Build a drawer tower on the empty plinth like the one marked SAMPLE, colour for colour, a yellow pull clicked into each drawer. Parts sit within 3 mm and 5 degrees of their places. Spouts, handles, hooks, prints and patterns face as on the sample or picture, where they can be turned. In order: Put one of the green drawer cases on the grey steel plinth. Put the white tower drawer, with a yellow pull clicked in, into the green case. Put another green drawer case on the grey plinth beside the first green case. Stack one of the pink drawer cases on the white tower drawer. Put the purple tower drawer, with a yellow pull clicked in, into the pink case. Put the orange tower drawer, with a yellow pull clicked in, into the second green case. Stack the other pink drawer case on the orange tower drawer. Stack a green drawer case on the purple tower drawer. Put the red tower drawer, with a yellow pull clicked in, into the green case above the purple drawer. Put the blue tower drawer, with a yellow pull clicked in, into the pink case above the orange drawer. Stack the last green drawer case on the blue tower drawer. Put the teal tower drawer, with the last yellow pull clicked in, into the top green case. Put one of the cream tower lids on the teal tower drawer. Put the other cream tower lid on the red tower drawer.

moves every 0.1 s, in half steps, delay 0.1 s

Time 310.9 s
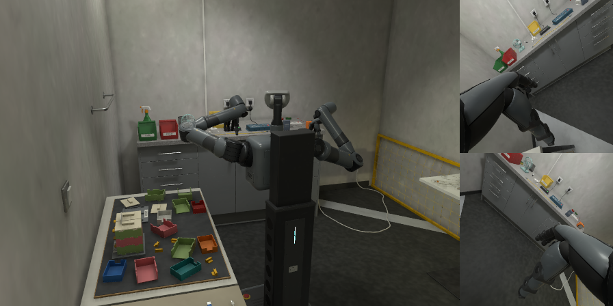C517 R632644797500600501467499594096t517487622i529606623m506607625r482607621e669663720 L503633784500600499533499406096t517513622i529394623m506393625r482395621e442614707

Lr504555453
Lr502528452
Lr500506472
hold
Lr500500496
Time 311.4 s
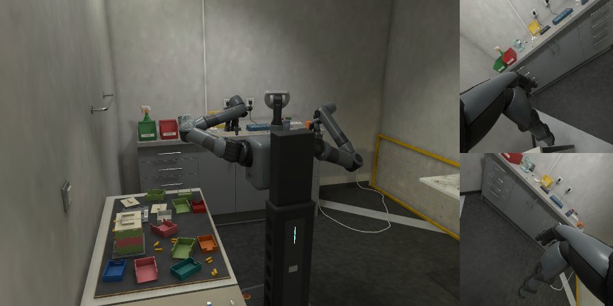C517 R632644797500600501467499594096t517487622i529606623m506607625r482607621e669663721 L503633784500600499533499406096t517513622i529394623m506393625r487460571e442614707

hold
Rr501492501
Rr503463497
Rr505438472
Rr504446451
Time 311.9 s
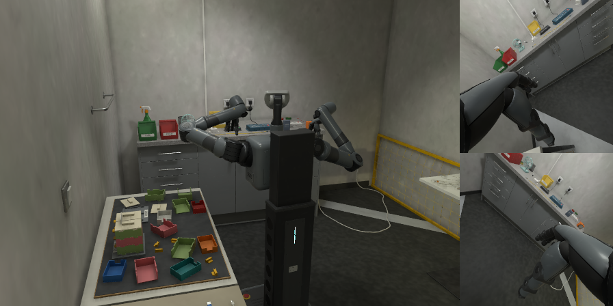C517 R632644797500600501467499594096t517487622i529606623m506607625r483594622e669663721 L503633785500600499533499406096t517513622i529394623m506393625r487460567e442614707

Rr502472455
Rr500494475
Rr500499492
Rr500500494
R500500504500502500500t500505502i499495501m500494500
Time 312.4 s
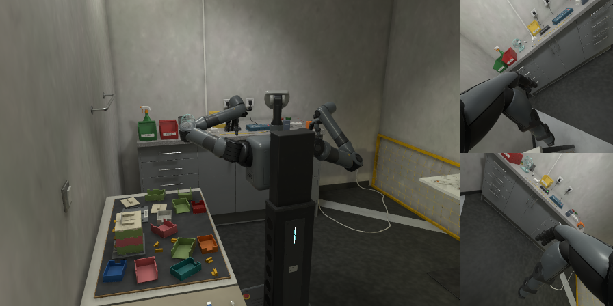C517 R632644797500600501467499594096t517487622i529606623m506607625r487540571e669663721 L503633785500600499533499406096t517513622i529394623m506393625r487460567e442614707

R499498509497506499500t500511502i499489501m500489500e510480498
R498498516497514497500t500511502i499489501m500488500e518462495
R493500522496520495500t500511500i499488500m500488500e519452499
R488502524494526496500t500510500i499489500m500488500
R484504525492532497500t500510500i499489500m500488500
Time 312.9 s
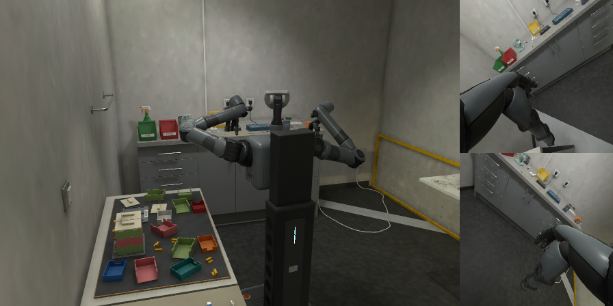C517 R631644800502600498476502597078t517499624i528593625m506594625r487540567e672656720 L503633785500600499533499406096t517513622i529394623m506393625r487460567e442614707

R485506527492534497500t500511500i499489500m500488500
R486508531490536495500t500511500i499490500m500489500
R485510534490536497500t500510500i500495500m500495500
R485510534490536497500t500499500i500499500m500499500
R485512534490536497500t500507499i500495499m500495499r500500499
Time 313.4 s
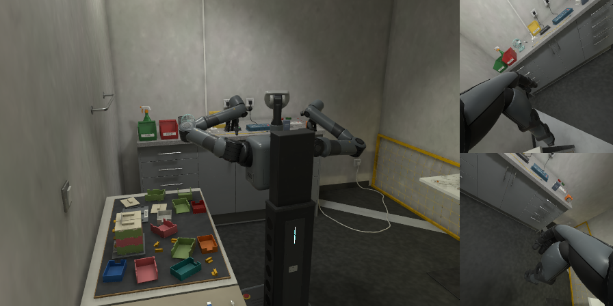C517 R627646808503599488507511599045t517515624i526577625m506577625r487540567e673641727 L503633785500600499533499406096t517513622i529394623m506393625r487460567e442614707

R485512534491536499500t500500499i500498500m500498500r500501500
R485512534492534501500t500506499i500496499m500497499
R489512532492534501500t500501500i500501500m500501500r500500501
R491512531492534501500
R489516532490534502500t500499501
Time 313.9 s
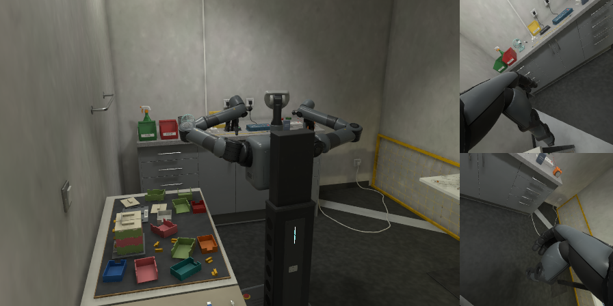C517 R624649816498598479539520590038t517519623i526573624m506574624r487541567e669622734 L503633785500600499533499406096t517513622i529394623m506393625r487460567e442614707

R486520536491534504500t500499500
R486520536491536504500e463528555
R487518533491536504500e464510546
R486516531491534504500e465502542 Le499498498
R486520531491534504500e465502537
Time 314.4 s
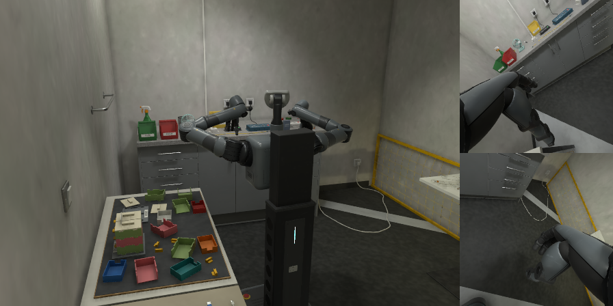C517 R620654825487595472565530570040t517518623i526575624m506575624r487540567e660628749 L503633785500600499533499406096t517513622i529394623m506393625r487460567e442614707

R487520533491536505500e464502535
R487522533493536505500e467498530
R488522530494534507500e468496528 Le500500500
R488522530494534507500e469496525
R490522530494534507500e468494523
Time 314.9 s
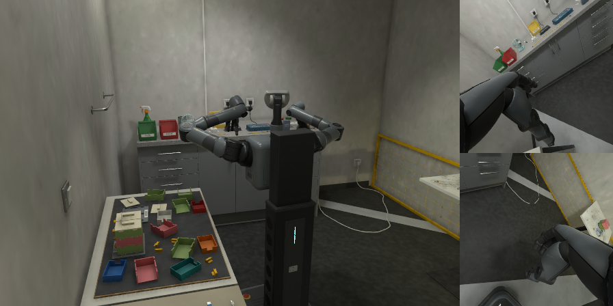C517 R616659834472592471582538543040t517518623i526575624m506575624r487540567e651628758 L503633785500600499533499406096t517513622i529394623m506393625r487460567e442614707

R489524528495532508500e473490519
R492522523497526508500e477492518
R493518520498520505500e484492508
R496514512499516503500
R497508508501510502500
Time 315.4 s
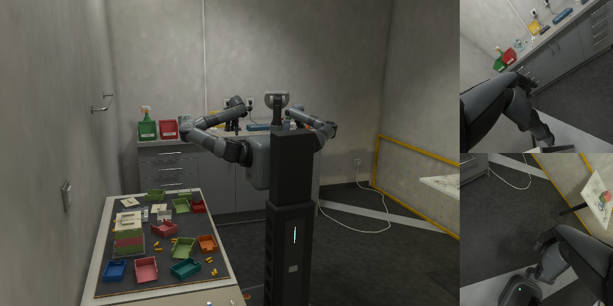C517 R613665841459588476587545518040t517518623i526575624m506575624r487540567e644626764 L503633785500600499533499406096t517513622i529394623m506393625r487460567e442614707

R499506503501506502500
hold
R500500500500500500500
hold
hold
B500500504
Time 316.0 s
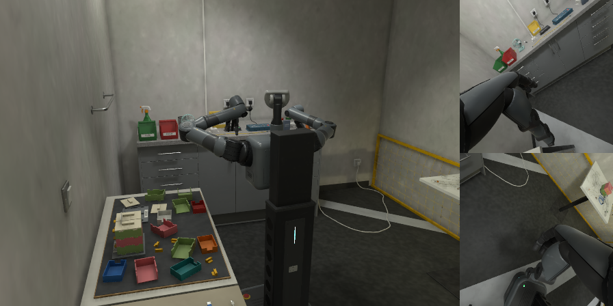C517 R613666842457587478587547514040t517518623i526575624m506575624r487540567e643627764 L503633785500600499533499406096t517513622i529394623m506393625r487460567e442613707

B500500509
B500500516
B500500522
L497500499 B500500527
B500500532
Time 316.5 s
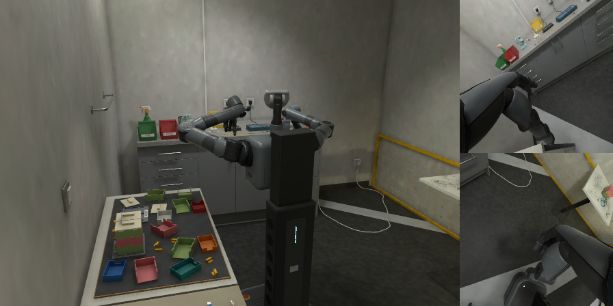C517 R606666844458587476587547517040t517518623i526575624m506575624r487540567e639627767 L498633782500600499537499407096t517513622i529394623m506393625r487460567e440613702

R498500501 B500500536
L499500498 B500500541
B500500546
R497498499 L497500499 B500500550
B500500555
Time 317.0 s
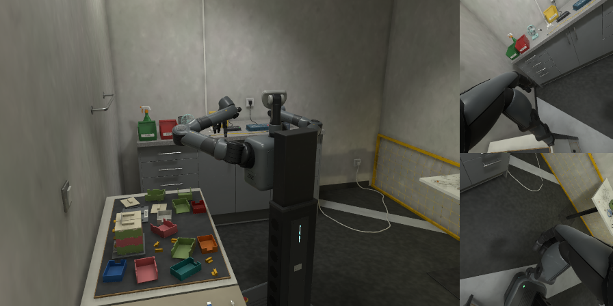C517 R580666849462587470584547529040t517518623i526575624m506575624r487540567e623627778 L482633772500600499550499413096t517513622i529394623m506393625r487460567e436613685

B500500559
B500500563
B500500567
R497500499 B500500570
B500500574
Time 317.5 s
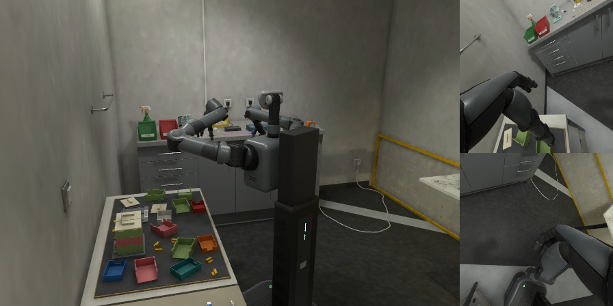C517 R538666849469587463575547547040t517518623i526575624m506575624r487540567e596627789 L459633752501600499568499426096t517513622i529394623m506393625r487460567e434613657

L499500496 B500500577
B500500580
B500500582
B500500583
B500500586
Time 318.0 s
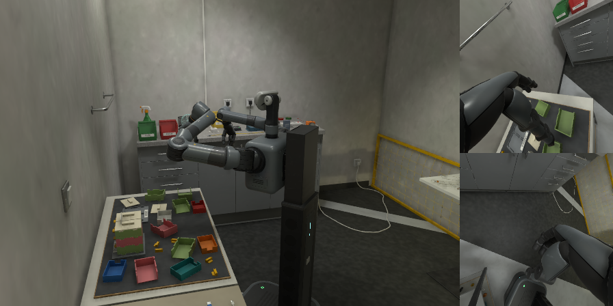C517 R486666835481587455559547566040t517518623i526575624m506575624r487540567e559627794 L438633720501600500586499448096t517513622i529394623m506393625r487460567e441614622

B500500587
R499498498 B500500587
B500500589
B500500590
B500500589
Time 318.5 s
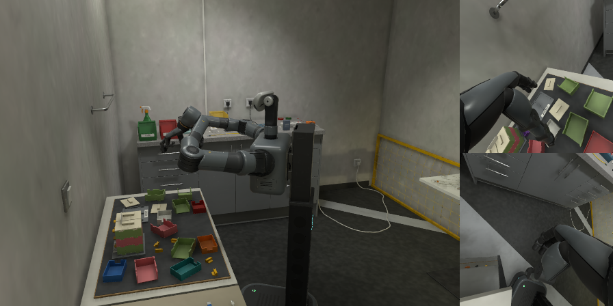C517 R435666803496587452535547581040t517518623i526575624m506575624r487540567e518627787 L427633679501600500598499478096t517513622i529394623m506393625r487460567e461614586

B500500588
B500500587
B500500586
B500500585
B500500583
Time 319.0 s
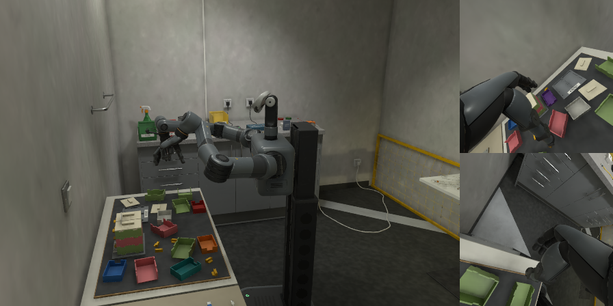C517 R397666756512587453507547588040t517518623i526575624m506575624r487540567e480627767 L429633635501600500599499511096t517513622i529394623m506393625r487460567e491614559

B500500581
B500500578
B500500575
L501498502 B500500572
R501500502 B500500568
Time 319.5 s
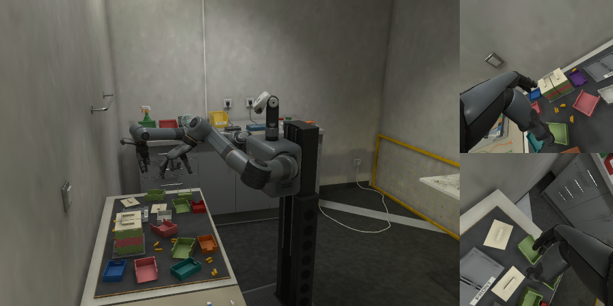C517 R377666704525588459480546586040t517518623i526575624m506575624r487540567e453627739 L443633598501600500592499539096t517513622i529394623m506393625r487460567e525614543

B500500565
B500500561
R501498502 B500500557
B500500553
B500500548
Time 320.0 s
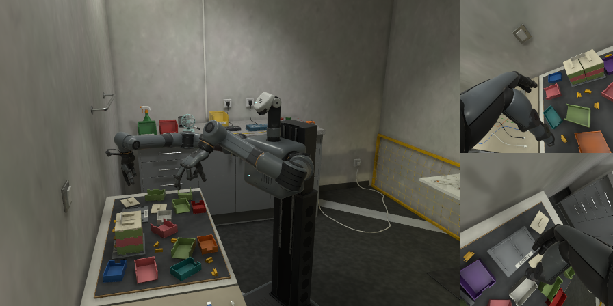C517 R373666660534588466461546579040t517518623i526575624m506575624r487540567e438627712 L462633572501600501580499560096t517513622i529394623m506393625r487460567e554613538

R501500502 L499500503 B500500543
B500500538
B500500533
R499500503 B500500529
B500500523
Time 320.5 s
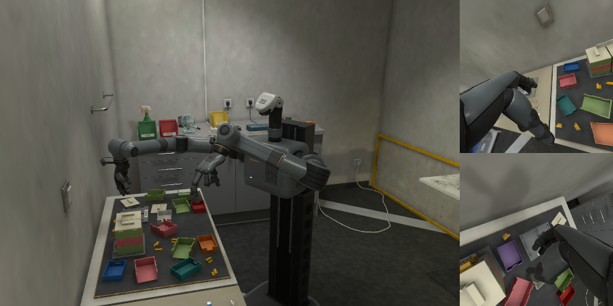C517 R376666631539588471449546572040t517518623i526575624m506575624r487540567e432627693 L477633558501600501570499572096t517513622i529394623m506393625r487460567e573613539

R501500502 B500500518
R500500504 L499500503 B500500512
B500500506
hold
hold
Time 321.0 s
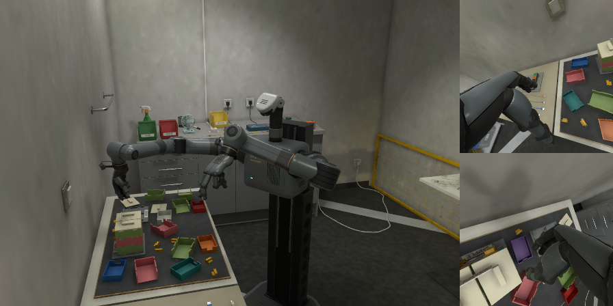C517 R378666620541588474444546569040t517518623i526575624m506575624r487540567e431627685 L483633554500600501565499576096t517513622i529394623m506393625r487460567e581613540

R489498500 B500500500
R478496498
R464496495
R455500494500502500500
R460504496
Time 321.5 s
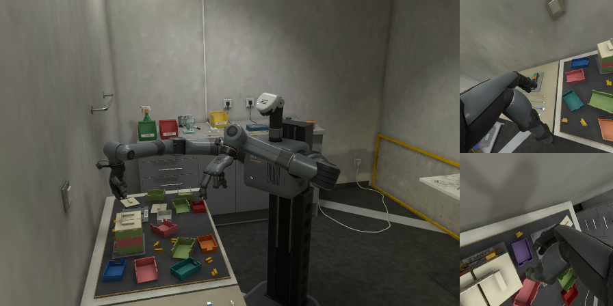C517 R373666620541587474444547569040t517518623i526575624m506575624r487540567e431627681 L483633554501600501565499576096t517513622i529394623m506393625r487460567e581613540

R475508497
R489504498
hold
hold
hold
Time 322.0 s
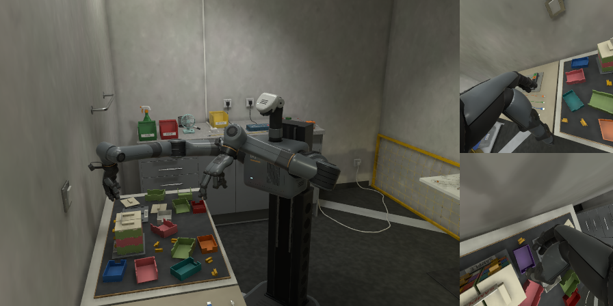C517 R367667620541587473445547569040t517518623i526575624m506575624r487540567e431626673 L483633554501600501565499576096t517513622i529394623m506393625r487460567e581613540

hold
hold
hold
R503500514501502502500t500494500i501506500m500506500 L513502495
R507500529501506504500t500488500i501512500m500512500 L525504488
R512502549504510505500t500484500i502516500m500516500 L543510479
